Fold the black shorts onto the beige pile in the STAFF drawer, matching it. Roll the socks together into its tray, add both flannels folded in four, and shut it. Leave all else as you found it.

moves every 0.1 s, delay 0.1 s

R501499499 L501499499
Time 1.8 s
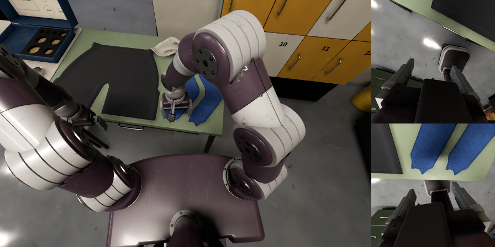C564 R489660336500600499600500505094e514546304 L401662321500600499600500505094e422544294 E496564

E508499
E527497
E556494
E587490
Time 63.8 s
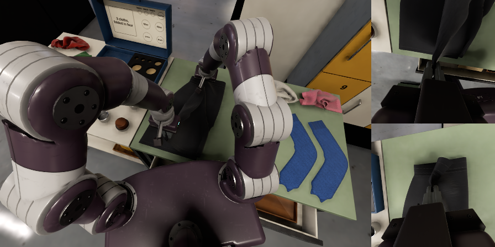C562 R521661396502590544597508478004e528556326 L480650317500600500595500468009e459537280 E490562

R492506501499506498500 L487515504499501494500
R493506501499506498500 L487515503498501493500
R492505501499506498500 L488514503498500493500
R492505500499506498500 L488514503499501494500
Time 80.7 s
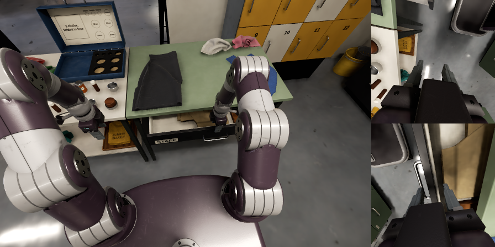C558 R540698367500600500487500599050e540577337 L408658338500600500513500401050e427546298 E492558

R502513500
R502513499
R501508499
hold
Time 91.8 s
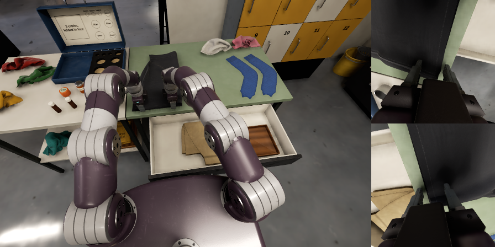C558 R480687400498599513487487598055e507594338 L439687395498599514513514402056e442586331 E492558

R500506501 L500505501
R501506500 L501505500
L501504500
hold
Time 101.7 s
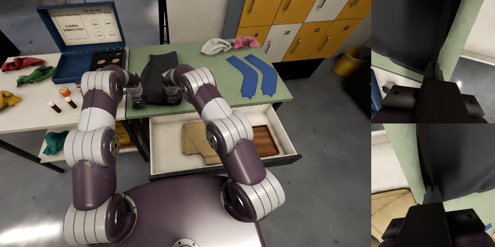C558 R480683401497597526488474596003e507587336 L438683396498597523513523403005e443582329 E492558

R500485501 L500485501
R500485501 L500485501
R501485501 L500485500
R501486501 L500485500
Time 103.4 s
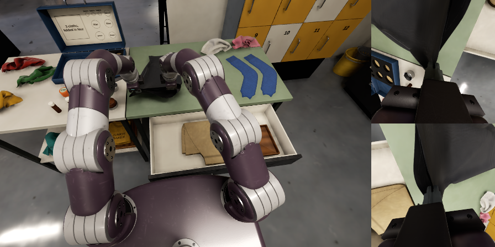C558 R479660406495593535488464593003e509572331 L438660401496594533512533406004e443567323 E492558

R500472505506500501500 L500472504506500501500
R500472505506500500500 L500472505506500501500
R499472505506500500500 L499472505506500501500
R499472505506500501500 L499472504506500501500
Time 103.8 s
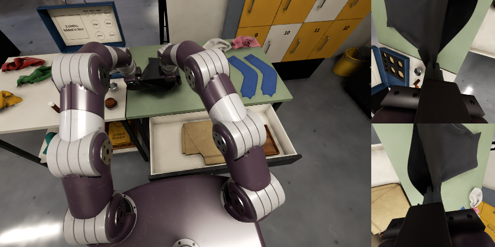C558 R479648409495590543488457589003e510566327 L437648403495591541512542410004e443561318 E492558

R500472505506500501500 L499472504506500501500
R500472505506500501500 L500472505506500501500
R500472504506500501500 L500472504506500501500
R500472505506500501500 L500472504506500501500
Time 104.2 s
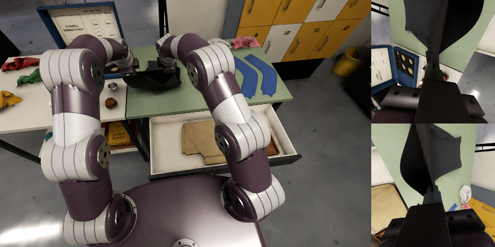C558 R478636411493586551489449585003e512561324 L437636406494587549511550414004e444556314 E492558

R500472505505500500500 L500472504506499501500
R500471505506500500500 L499472505506499501500
R499472505506500501500 L499471505506500501500
R499472504506500501500 L499471504506500501500
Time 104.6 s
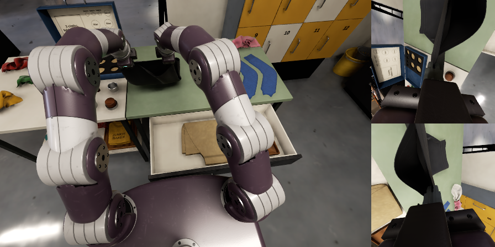C558 R478623414493581558489442581003e513557321 L437624409492582557511557419004e444551310 E492558

R500472504506500501500 L500472504506500501500
R500471505506500501500 L500472504507500501500
R500473505506500501500 L500474504506500501500
R501483502 L500483502504500501500
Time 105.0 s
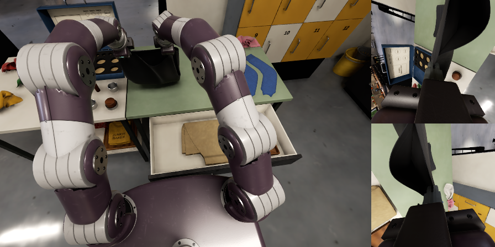C558 R478611417491576564490435575003e514554319 L436612411492576564510565424004e444548306 E492558

L500493500
hold
hold
hold
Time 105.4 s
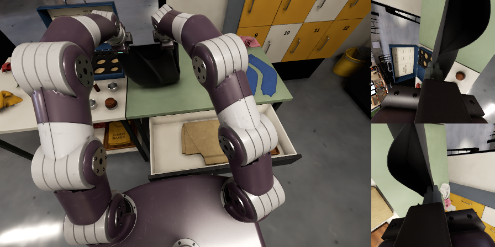C558 R478607418491574566490433574003e514553318 L436608412491574566510567426004e444547305 E492558

hold
hold
R501499498 L500499498
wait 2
L501498498
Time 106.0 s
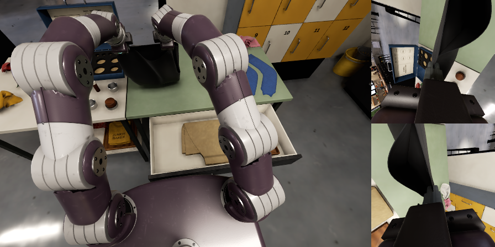C558 R478608417491574566490433574003e514553318 L436608412491574566510567426004e444547305 E492558

hold
B500496500
B500486500
B500473500
B500461500
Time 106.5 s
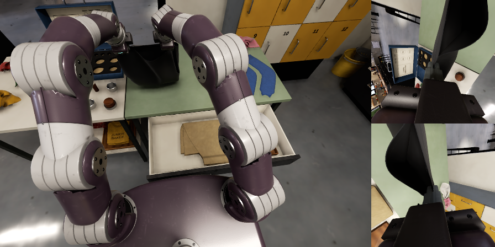C558 R478608417492574566490433574003e515553318 L437608412492574567510567426004e445547305 E492558

B500451500
B500444500
B500440500
B501438500
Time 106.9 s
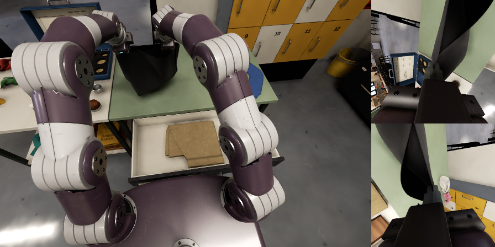C558 R478608417491574566490433574003e511553317 L437608412491574566509567426004e441547305 E492558

B501439500
B500443500
B500449500
B500457500
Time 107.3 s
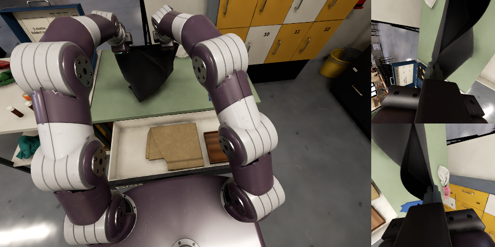C558 R477608417491574566490433574003e510553317 L436608412491574566509567426004e440547304 E492558

L497499498 B500468500
B500481500
hold
hold
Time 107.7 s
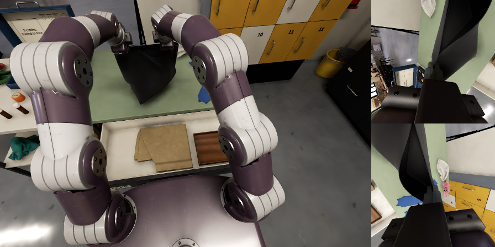C558 R477608417491574566490433574003e512553318 L435608412491574566509567426004e442547305 E492558

hold
hold
hold
hold
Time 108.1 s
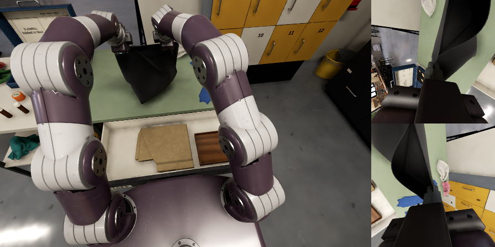C558 R478608417491574566490433574003e515553318 L436608412491574566510567426004e445547305 E492558

hold
hold
hold
hold
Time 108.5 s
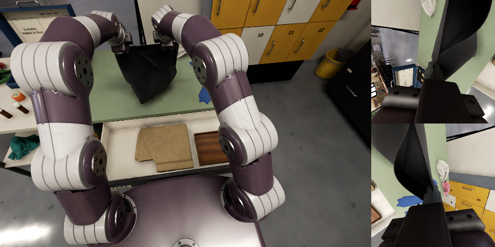C558 R478608417491574566490433574003e514553318 L436608412491574566510567426004e444547305 E492558

hold
hold
hold
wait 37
R501497499 L501496499
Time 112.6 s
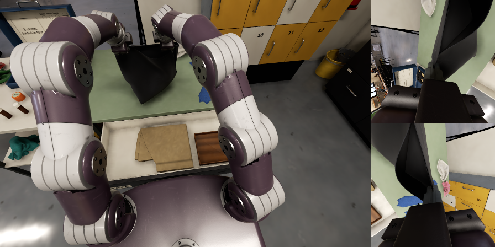C558 R478608417491574566490433574003e514553318 L436608412491574566510567426004e444547305 E492558

R501492499e500494501 L501491499e500494502
R501485498e500487501 L500485499e500486502
R501479498e500482501 L500480498e500482502
R501475498e500481501 L501477498e500481501
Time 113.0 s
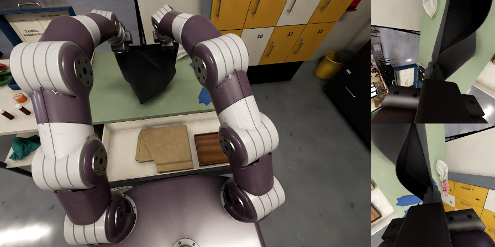C558 R478607417491574566490433574003e514554318 L436608412491574566510567426004e444548305 E492558

R501474499e500481501 L501474498e500481501
R501477499e499482502 L500477499e500482501
R500479499e499482502 L500479499e500482502
R500479499e499481502 L500480499e500482502
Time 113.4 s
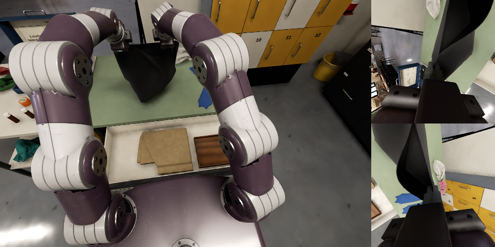C558 R478606417491574566490433574003e514554318 L436606412491574566509567426004e444548305 E492558

R501478499e500481502 L501479498e500481501
R501479499e500482501 L501480498e500481502
R501480498e500482501 L501479498e500481502
R501479498e500481501 L500479499e500482502
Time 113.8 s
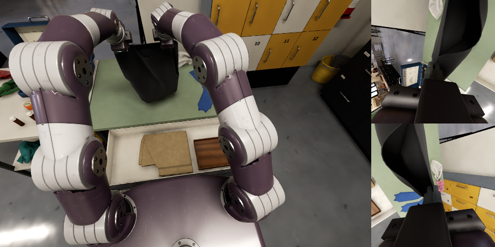C558 R478606417491574566490433574003e514554318 L436606412491574566510567426004e444548305 E492558

R501479499e500481502 L500479499e500482502
R501478499e500481502 L500478499e500481502
R501478499e500481501 L501478498e500481502
R501479498e500482501 L501480498e500481502
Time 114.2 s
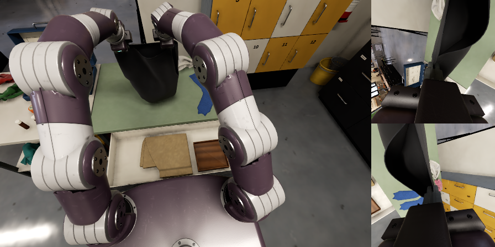C558 R478606417491574566490433574003e514554318 L436606412491574566510567426004e444548305 E492558

R501480498e500482501 L501479498e500481502
R501480499e499482502 L500480499e500482502
R501483499e499482502 L500483499e500483503
R500489498e499487502 L500489499e500487503
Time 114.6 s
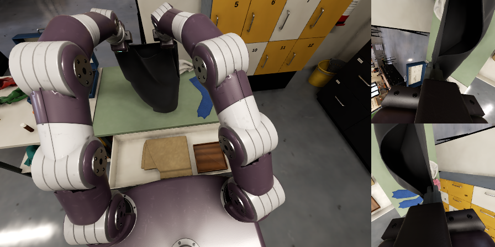C558 R478606417491574566490433574003e514554318 L436607412491574566510567426004e444548305 E492558

hold
hold
R501498499 L501498498
hold
